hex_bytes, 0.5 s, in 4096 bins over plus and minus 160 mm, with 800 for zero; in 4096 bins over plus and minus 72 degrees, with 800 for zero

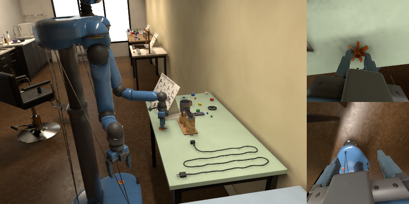R -199 748 912, 0 100 0, -73 0 -69, 94. L 27 850 1524, 0 100 0, -21 0 -98, 35. Base. Camera 886, -2 40 92, 100 5 0

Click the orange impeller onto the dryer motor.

80080080080080080000080480087A800800800FFF800800800
